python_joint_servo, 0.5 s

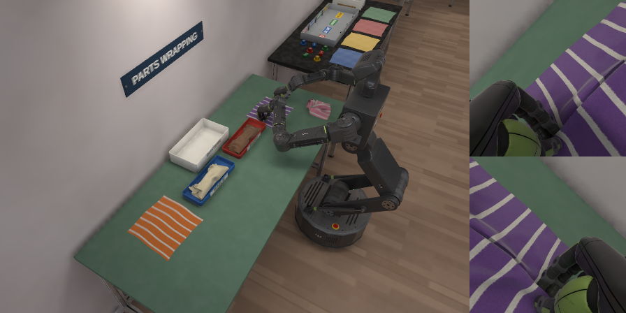R joints 68 35 -73 100 40 -76 60, 556 -115 16, 3 0 -100, 100 7 3, 3, tips 15 36 125, 21 54 125, 4 54 125, -13 48 122, -27 49 110. L joints 68 29 -73 96 40 -74 56, 561 72 15, 3 0 -100, -98 17 -3, 1, tips 15 -38 125, 21 -54 125, 4 -54 126, -13 -49 122, -28 -49 110. Torso joints 341. Base. Camera -159 1555 1407, 37 -58 -73, -85 -53 -1
right.servo_j([1.180, 0.609, -1.280, 1.750, 0.693, -1.324, 1.046])
right.gripper.move(0.003)
right.move_thumb(0.015, 0.036, 0.125)
right.move_index(0.021, 0.054, 0.125)
right.move_middle(0.004, 0.054, 0.125)
right.move_ring(-0.013, 0.048, 0.122)
right.move_little(-0.027, 0.049, 0.110)
left.servo_j([1.186, 0.509, -1.281, 1.683, 0.699, -1.297, 0.974])
left.gripper.move(0.001)
left.move_thumb(0.015, -0.038, 0.125)
left.move_index(0.021, -0.054, 0.125)
left.move_middle(0.004, -0.054, 0.126)
left.move_ring(-0.013, -0.049, 0.122)
left.move_little(-0.028, -0.049, 0.110)
torso.move(0.341)
base.move(0.000, 0.000, 0.000)

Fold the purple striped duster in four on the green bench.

right.servo_j([1.174, 0.608, -1.283, 1.746, 0.686, -1.319, 1.048])
right.gripper.move(0.000)
right.move_thumb(0.016, 0.047, 0.122)
right.move_index(0.021, 0.048, 0.125)
right.move_middle(0.004, 0.049, 0.124)
right.move_ring(-0.013, 0.047, 0.122)
right.move_little(-0.027, 0.049, 0.109)
left.servo_j([1.177, 0.512, -1.283, 1.680, 0.692, -1.283, 0.974])
left.gripper.move(0.000)
left.move_thumb(0.016, -0.051, 0.121)
left.move_index(0.020, -0.045, 0.123)
left.move_middle(0.004, -0.048, 0.124)
left.move_ring(-0.013, -0.047, 0.122)
left.move_little(-0.028, -0.050, 0.110)
